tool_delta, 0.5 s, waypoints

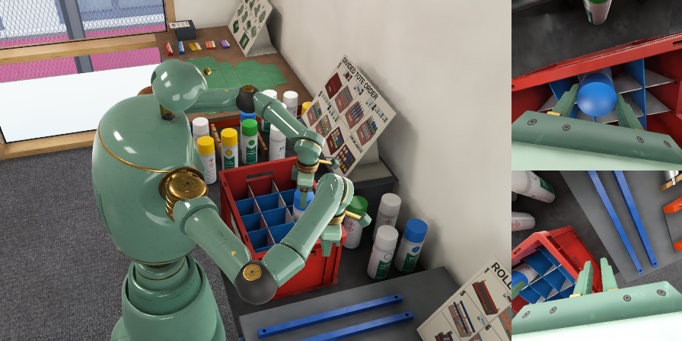R 194 968 836, 0 100 0, -4 0 -100, 16. L 163 1034 1110, 0 100 0, -18 0 -98, 63. Base. Camera 1264, 0 64 77, 100 -1 0

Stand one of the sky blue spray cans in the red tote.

R500500500 L500500527500500500490 B500500500
